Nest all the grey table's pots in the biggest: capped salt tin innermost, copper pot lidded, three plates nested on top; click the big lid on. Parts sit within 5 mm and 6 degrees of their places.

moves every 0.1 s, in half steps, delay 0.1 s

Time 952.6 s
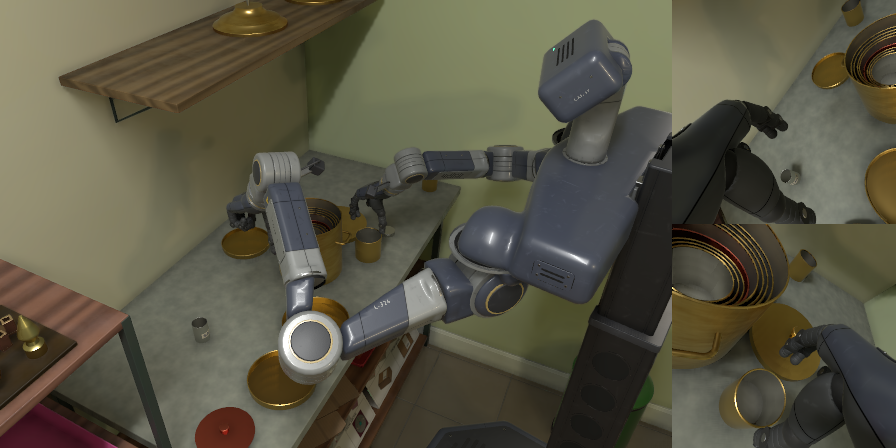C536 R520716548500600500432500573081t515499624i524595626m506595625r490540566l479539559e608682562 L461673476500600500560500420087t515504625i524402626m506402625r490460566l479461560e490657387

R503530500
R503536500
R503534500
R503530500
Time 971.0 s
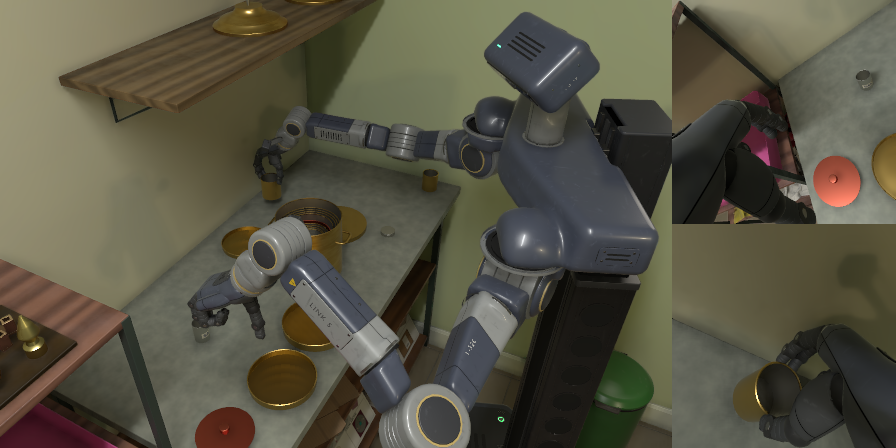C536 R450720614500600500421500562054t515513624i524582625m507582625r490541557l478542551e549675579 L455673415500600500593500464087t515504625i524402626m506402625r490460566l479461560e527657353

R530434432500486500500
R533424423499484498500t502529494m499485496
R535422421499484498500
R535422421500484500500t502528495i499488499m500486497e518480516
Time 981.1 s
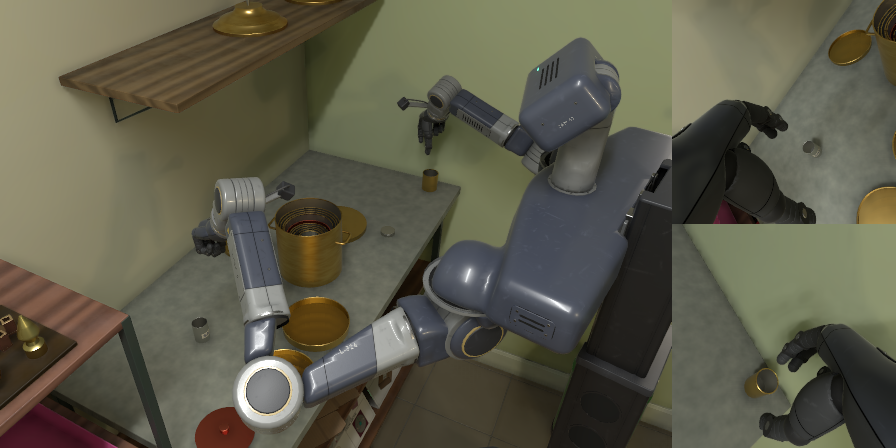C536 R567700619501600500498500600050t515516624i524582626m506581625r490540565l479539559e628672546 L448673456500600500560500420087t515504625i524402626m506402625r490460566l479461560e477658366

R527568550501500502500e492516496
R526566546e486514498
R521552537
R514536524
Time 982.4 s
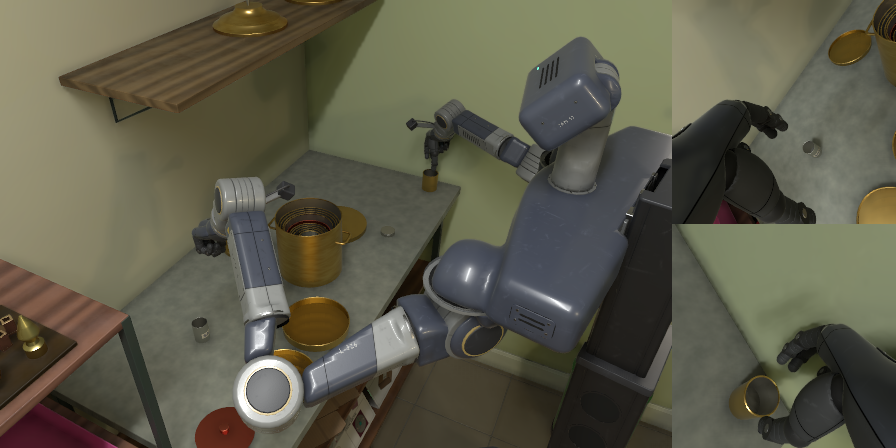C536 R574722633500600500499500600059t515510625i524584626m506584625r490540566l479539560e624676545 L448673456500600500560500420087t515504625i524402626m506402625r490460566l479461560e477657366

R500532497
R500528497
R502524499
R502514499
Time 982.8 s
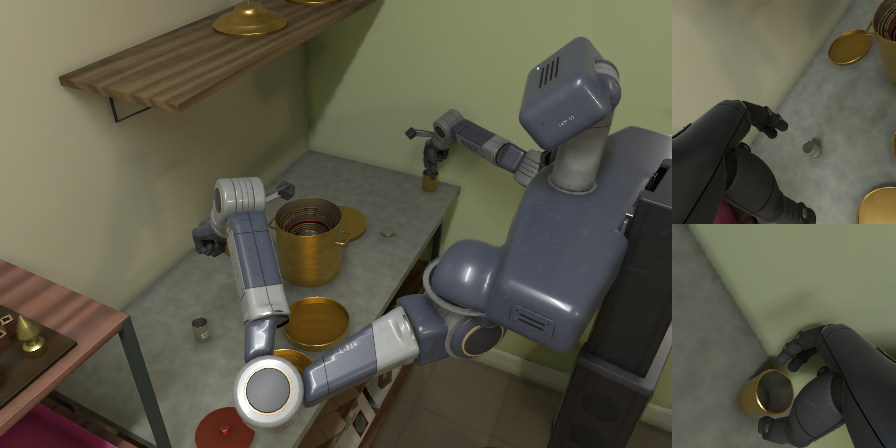C536 R574728633500600499499501600059t515510625i524584626m506584625r490540566l479539560e623679544 L448673456500600500560500420087t515504625i524402626m506402625r490460566l479461560e477657366

hold
hold
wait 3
R502496499
hold
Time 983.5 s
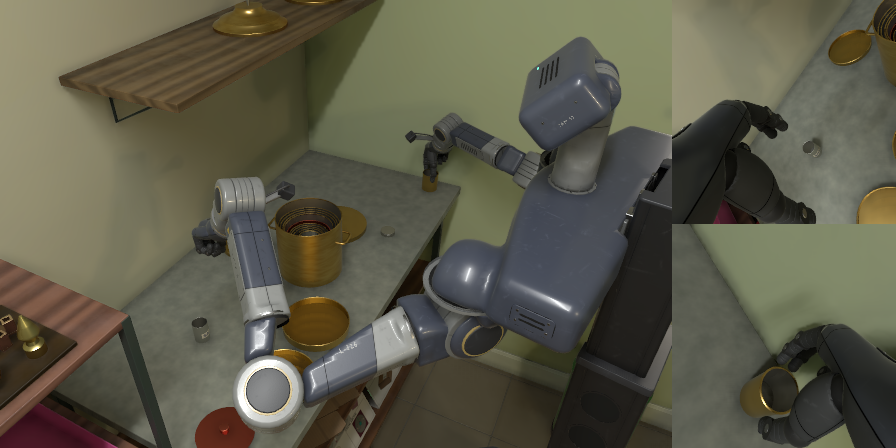C536 R574730633500600500499500600059t515510625i524584626m506584625r490540566l479539560e623679544 L448673456500600500560500420087t515504625i524402626m506402625r490460566l479461560e477657366

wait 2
Rt500508500i500492500m500492500
Rt500511500i500489500m500488500
Rt500502500i500497500m500496500
Rt500510498i500497499m500497499r500500499l500500499
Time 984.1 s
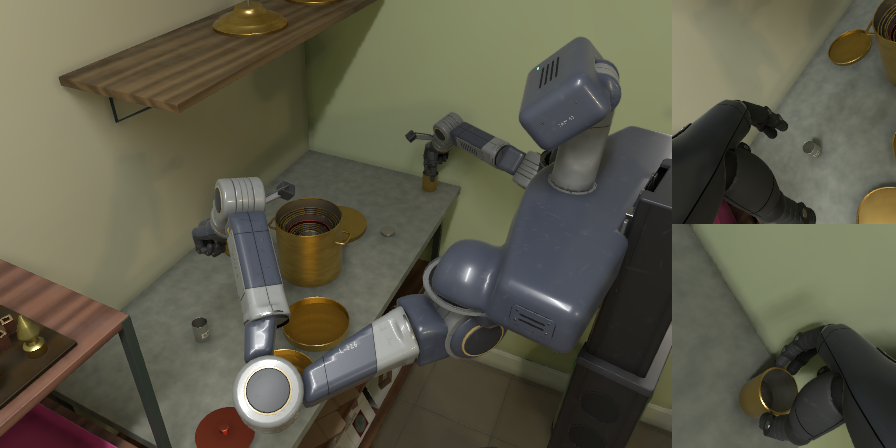C536 R574730633500600500499500600046t515516625i524577626m506577625r490540566l479539560e623679544 L448673456500600500560500420087t515504625i524402626m506402625r490460566l479461560e477657366

Rt502526494i499491498m500490497r500500497l500500497
Rt503540487i498482496m500482494l501500497
R500490497t504539487i498481496m500481494r500500497
R500478497t504539486i498477495m500477493r500500497l501501498
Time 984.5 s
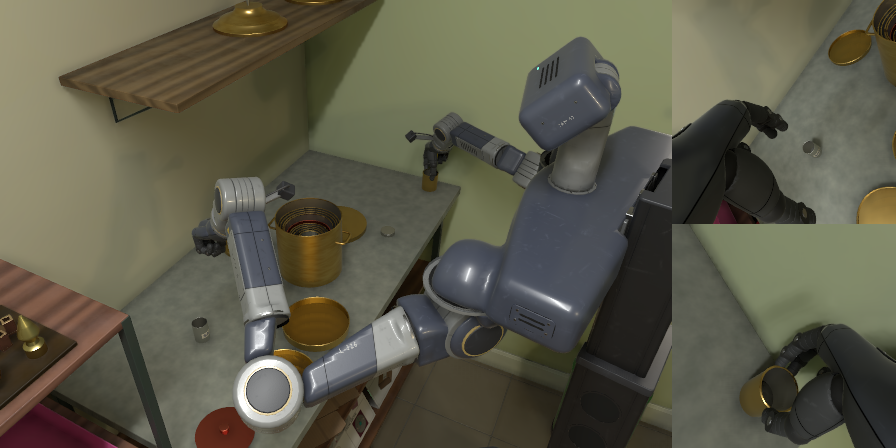C536 R574730633500600499499501600043t515520624i524577625m506577625r490540563l479539557e623679544 L448673456500600500560500420087t515504625i524402626m506402625r490460566l479461560e477657366

R500468497t504537487i498478495m500478493l500500498
R500466497502498499500t503535489i497481496m499480494r500500497l500500498
R500472497t503531491i497485497m499484496r500500497l500500498
Rt503526493i498487497m500487496l500501498
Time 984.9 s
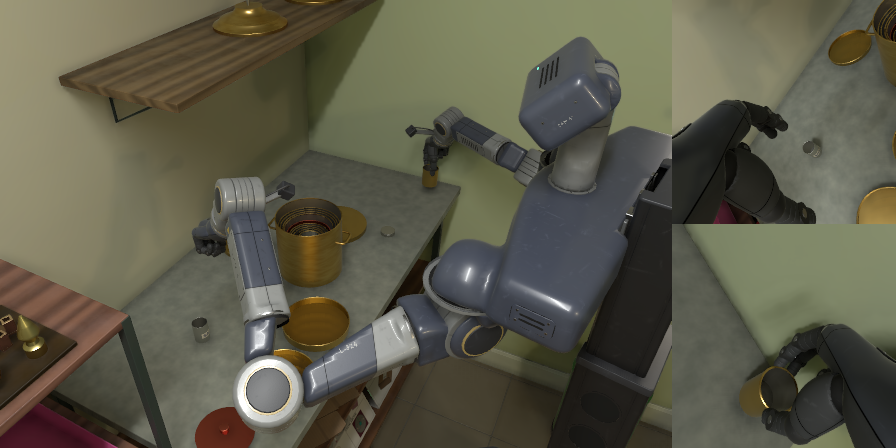C536 R574724633500600500498500600042t515519624i524576625m506576625r490540560l479540555e624677544 L448673456500600500560500420087t515504625i524402626m506402625r490460566l479461560e477657366

Rt502523495i499489498m501489497r500501497l500501498
Rt502520496i499490499m501490498l500501498
Rt501519496l500501498
R493492488500498500500t501518497i498491499m500491498r500501499
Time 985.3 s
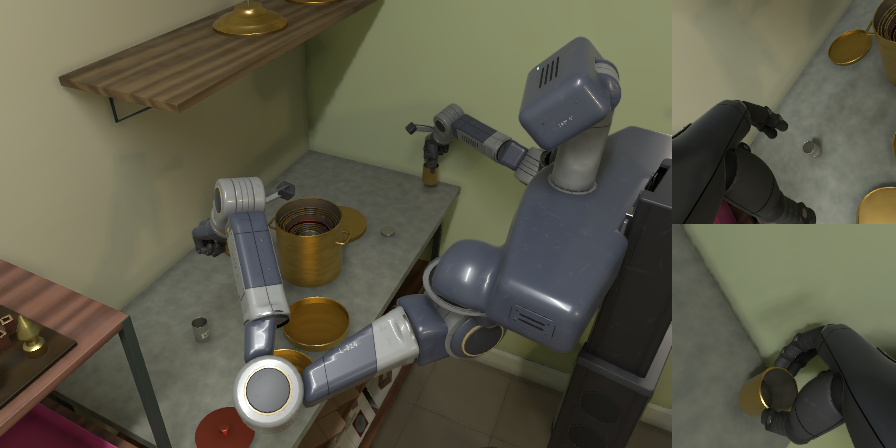C536 R574723633500600500498500600043t515518624i524576625m506577625r490541557l478541552e624677544 L448673456500600500560500420087t515504625i524402626m506402625r490460566l479461560e477657366

R478482472500494500500t501519496m500490497e508496501
R460470453500490500500t502522495i498489498m500488497r499502499
R443460438500484500500t502524495
R436456429500482500500t502525494i499488497m500487496
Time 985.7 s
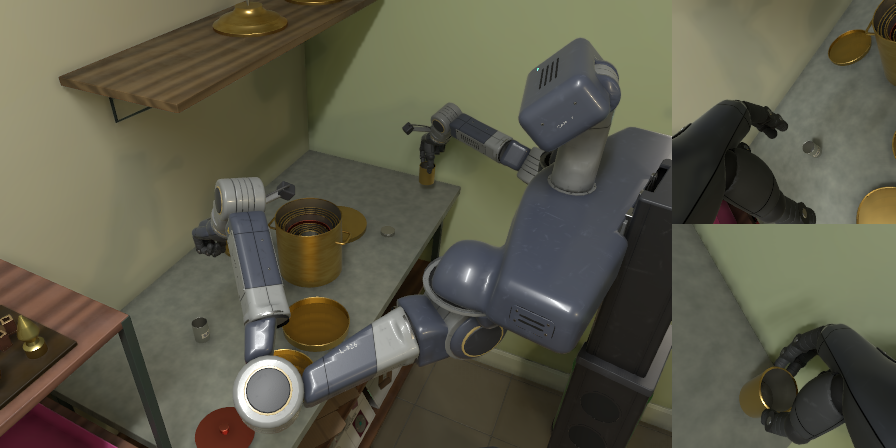C536 R566717624500600500490500599043t515518624i524576626m506576625r490542556l478542551e626677544 L448673456500600500560500420087t515504625i524402626m506402625r490460566l479461560e477658366

R434456427500482500500t502526493i499487497e494494502
R433456428500482500500e489488506
R433454428500482500500t502527493m500486496e479488509
R434456427498482501500e476488509
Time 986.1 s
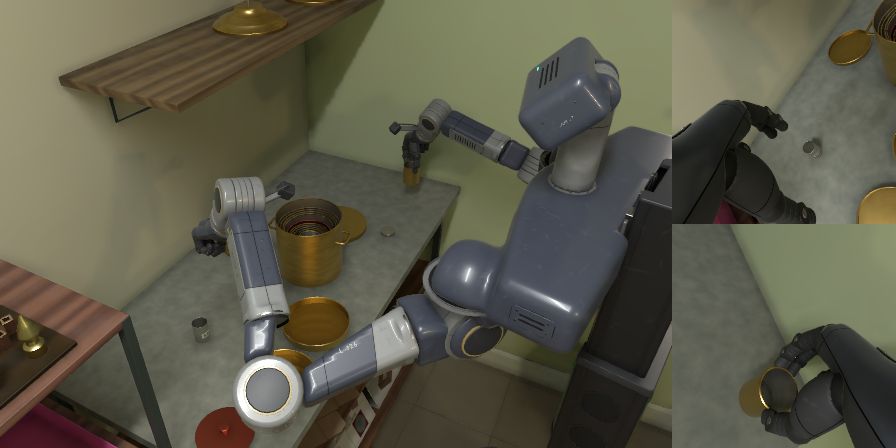C536 R553709611501600501478499598043t515518624i524576625m506576625r490543556l478542551e624676545 L448673456500600500560500420087t515504625i524402626m506402625r490460566l479461560e477658366

R433456428498482501500e472484510
R433454428500482500500e465482510
R434454427500482500500e460480511
R434456427500482500500t502526494m500487496e457478511
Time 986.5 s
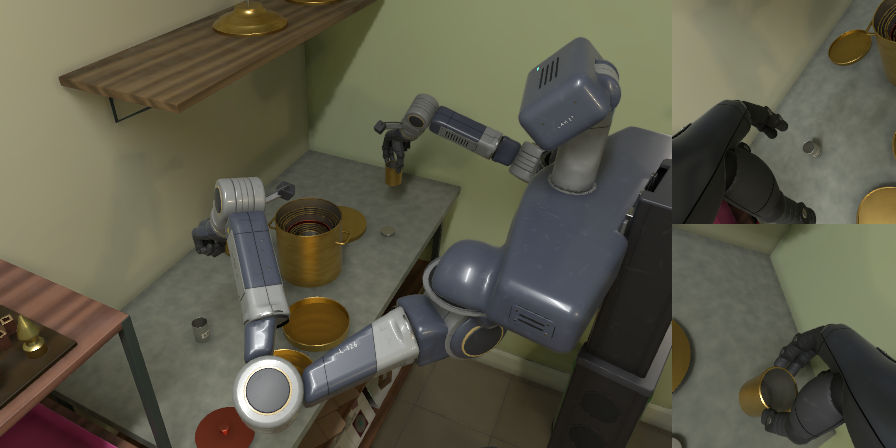C536 R537699595500600501465499594043t515518624i524576625m506576625r490543556l478542551e618672547 L448673456500600500560500420087t515504625i524402626m506402625r490460566l479461560e477657366

R434456427500482500500e451478509
R434454427500482500500e447474507
R434456427500482500500e445470505
R433458428500482500500t502525494i498488498
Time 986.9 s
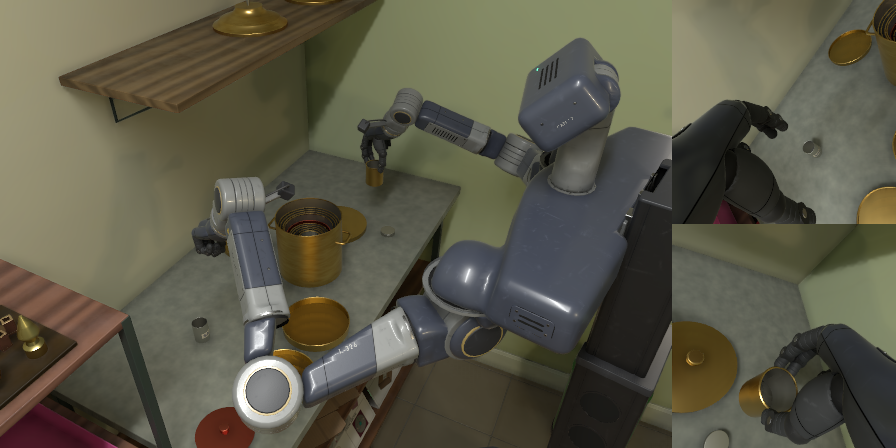C536 R522690579500600501452499588043t515518624i524575625m506576625r490543556l478542551e607667549 L448673456500600500560500420087t515504625i524402626m506402625r490460566l479461560e477657366

R431462427498482501500
R430470425498482501500i498489498
R432480424500482500500e436478490
R431488422500482500500e438482486
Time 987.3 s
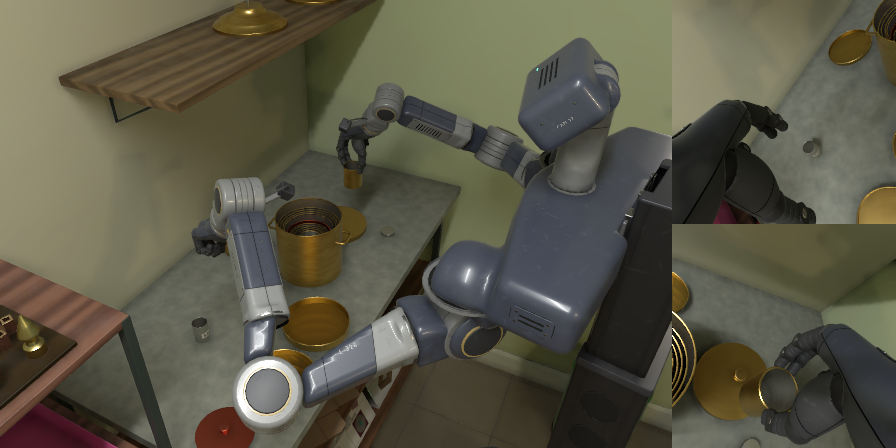C536 R506683563500600501441499580043t515518624i524576625m506576625r490543556l478542551e593662547 L448673456500600500560500420087t515504625i524402626m506402625r490460566l479461560e477658366

R431494422500482500500e433488480
R428498422501482502500e432490475
R429498424501482502500e435490473
R441504435498484501500e446494474
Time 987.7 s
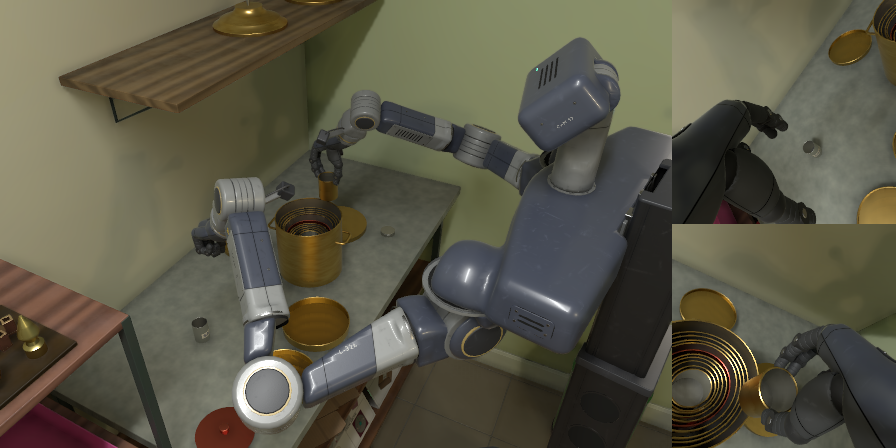C536 R490682546500600501430499572043t515518624i524576625m506576625r490543556l478542551e579659542 L448673456500600500560500420087t515504625i524402626m506402625r490460566l479461560e477658366

R460514453498488501500
R479514473501492502500
R494506489
hold
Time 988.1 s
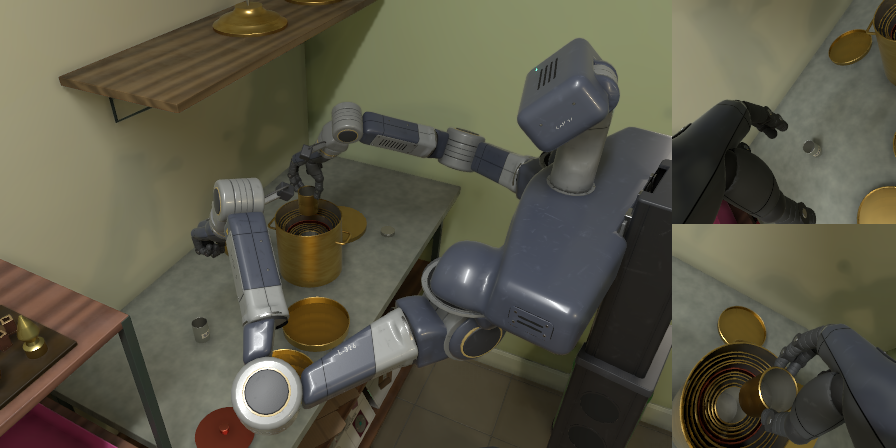C536 R482684537500600502425499566043t515518624i524576625m506576625r490543556l478542551e574660540 L448673455500600500560500420087t515504625i524402626m506402625r490460566l479461560e477657366

R503498500
hold
R503512500
R504536502497500500500
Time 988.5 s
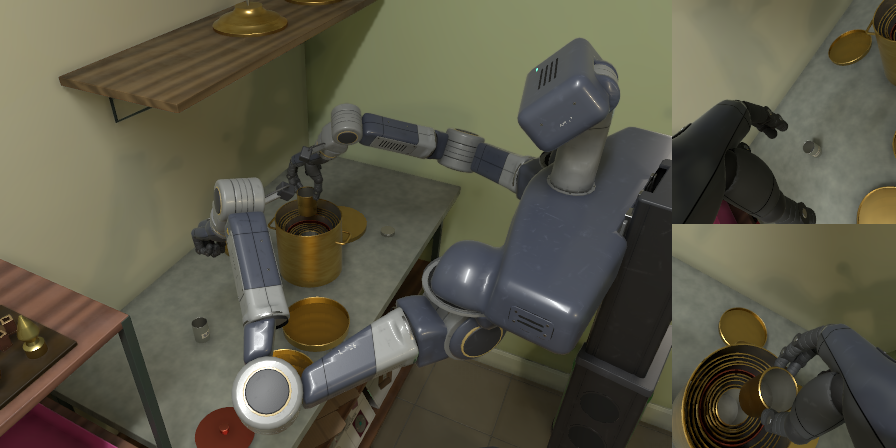C536 R482686537500600502425499566043t515518624i524576625m506576625r490543556l478542551e574661540 L448673455500600500560500420087t515504625i524402626m506402625r490460566l479461560e477658366

R504560502
R504574505e510538497
R502574503e513536497
R504564502498500501500e510530497
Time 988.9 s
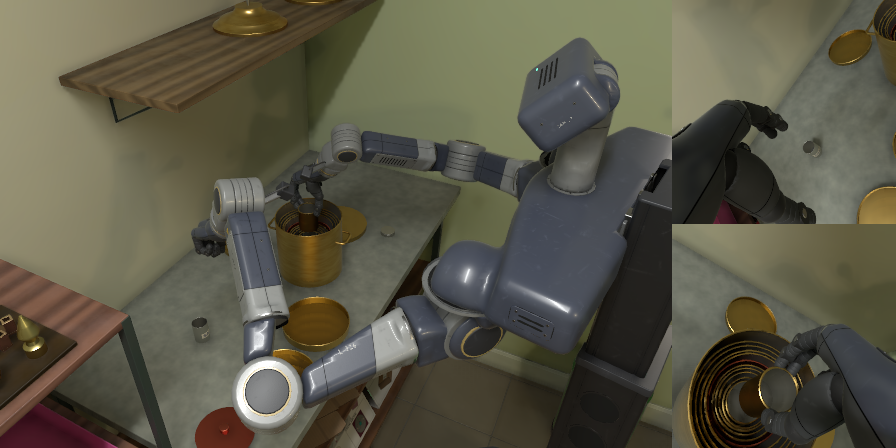C536 R482701537500600500425500566043t515518624i524576625m506576625r490543556l478542551e576669539 L448673456500600500560500420087t515504625i524402626m506402625r490460566l479461560e477657366

R504556499
R502554499500500500500
R502548499
R502536499
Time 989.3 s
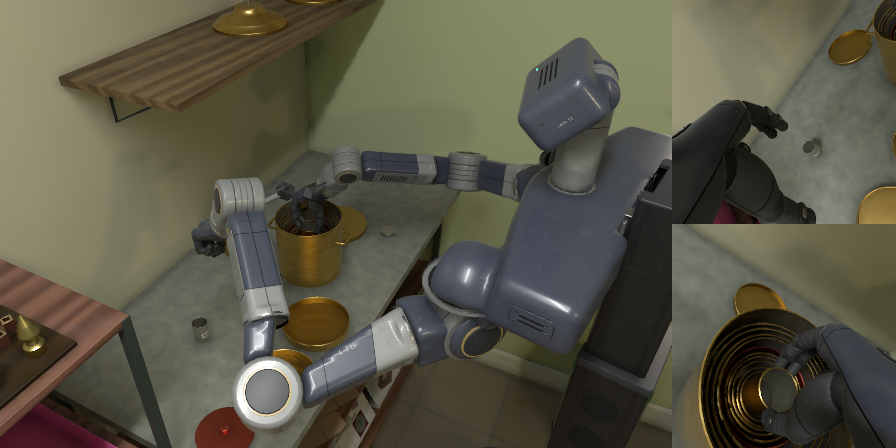C536 R482713537500600500424501566043t515518624i524576625m506576625r490543556l478542551e578675538 L448673456500600500560500420087t515504625i524402626m506402625r490460566l479461560e477657366

R503520500
hold
Rt503525494
hold
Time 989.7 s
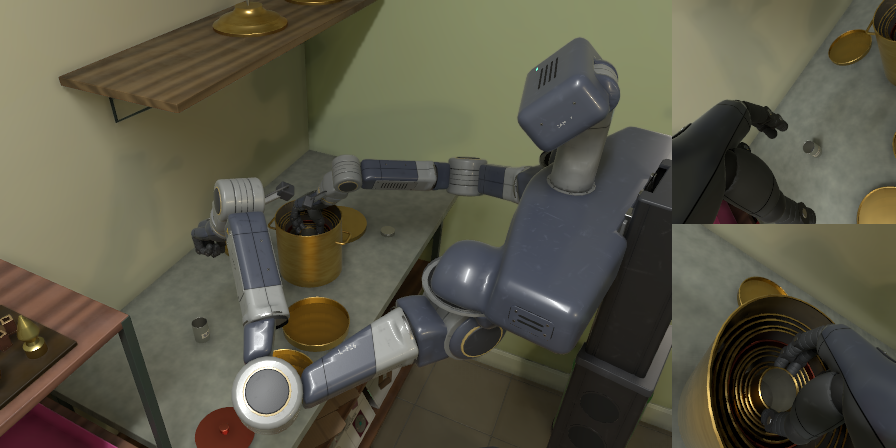C536 R482716537500600500425500566043t515518624i524576625m506576625r490543556l478542551e579676537 L448673456500600500560500420087t515504625i524402626m506402625r490460566l479461560e477657366

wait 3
R503498500
hold
hold
R503500500t501513498i499494499m500494498
Rt501500500i500499500m500499500
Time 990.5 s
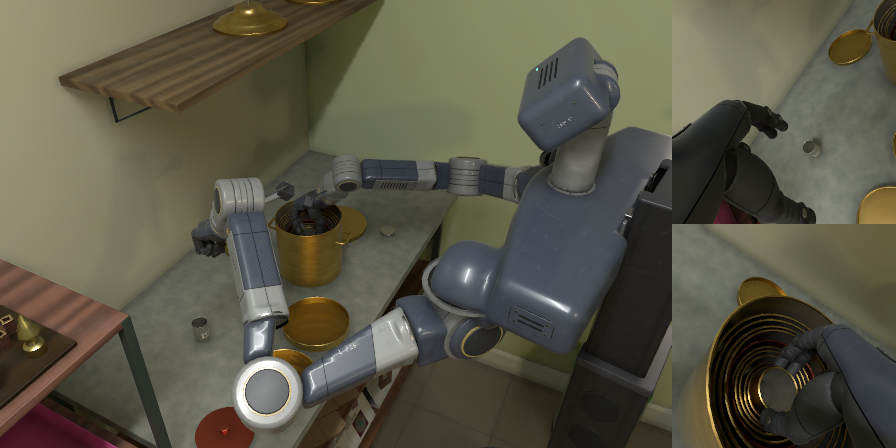C536 R482716537500600500425500566044t516517625i524576625m506576625r490543556l478542551e579677537 L448673456500600500560500420087t515504625i524402626m506402625r490460566l479461560e477657366

R503498500t500499500i500502500m500501500
Rt500498500i500503500m500503500
Rt500497500i500504500m500504500
Rt499495500i500504500m500504500r500499502l500499501
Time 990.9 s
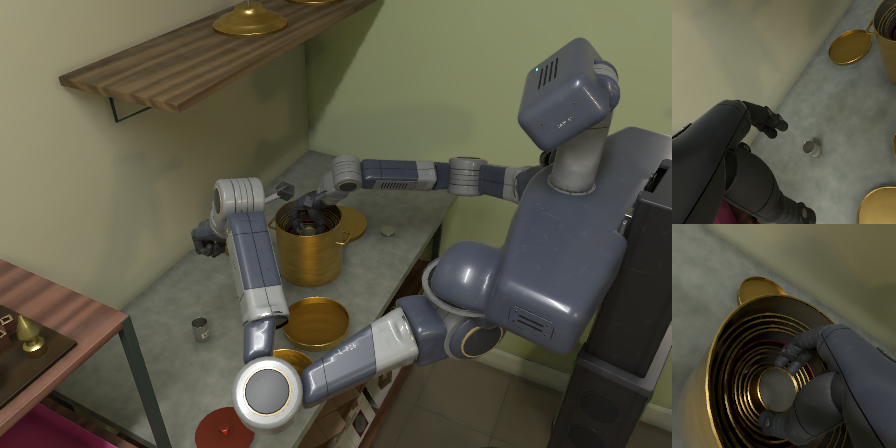C536 R482716537500600500425500566050t517515625i524579625m506579625r490543556l478542551e579677537 L448673456500600500560500420087t515504625i524402626m506402625r490460566l479461560e477657366

Rt499497500i500502500m500502500r501497503l500500503
Rr500498506l500499503
Rr500499504l501498505
Rt499501500r500500503l501498504
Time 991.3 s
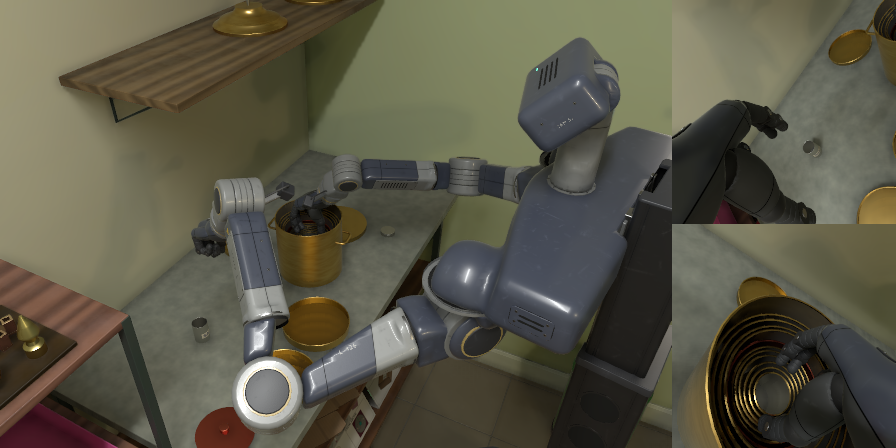C536 R482716537500600500425500566055t516512625i524581625m506581625r490540561l478540555e579676537 L448673456500600500560500420087t515504625i524402626m506402625r490460566l479461560e477657366

R503486500r500500502l500500503
R503462500r500500502l500500502
R503436500r500500502e489464509
R503412498r500500502l501500501
